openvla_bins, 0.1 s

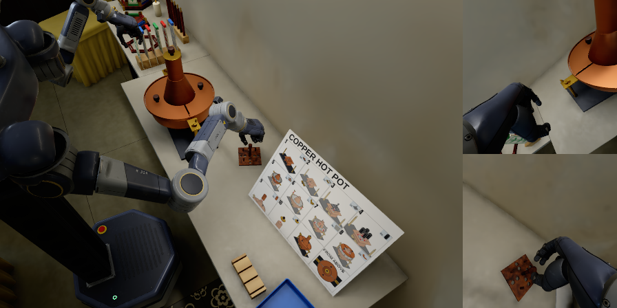R 72 -51 1137, 2 62 79, 89 -36 27, 22, tips 15 28 124, 24 65 126, 6 65 125, -10 40 66, -21 39 59. L -412 -464 1256, 1 61 79, -91 32 -24, 26, tips 15 -18 124, 15 -75 125, 6 -44 74, -10 -40 66, -21 -39 60. Base. Camera 1741, -1 -62 -79

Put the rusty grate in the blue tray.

128 130 130 127 127 128 56 128 128 128 128 128 128 128 128 128 128 128 128 128 128 128 128 128 128 128 128 128 68 128 128 128 128 128 128 128 128 128 128 128 128 128 128 128 128 128 128
